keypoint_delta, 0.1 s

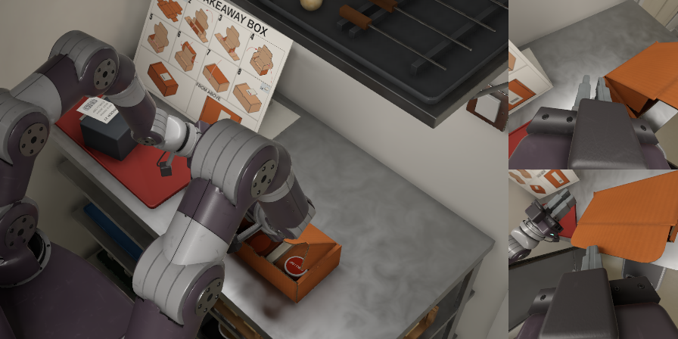R -7 1102 864, -27 75 60, 69 58 -43, 0. L -31 1178 1058, 78 61 12, 6 11 -99, 15. Base. Camera 1311, 0 75 66, 100 0 0

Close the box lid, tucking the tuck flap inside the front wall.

R500501500500499501500499501 L533495520483516476493518467 B500500500
